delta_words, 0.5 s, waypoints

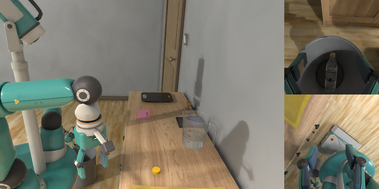R -129 405 464, 0 100 0, -76 0 -65, 58. L -476 993 1406, 80 60 1, 2 0 -100, 96. Camera 1356, 1 36 93, 100 -2 0

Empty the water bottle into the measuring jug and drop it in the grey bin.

done
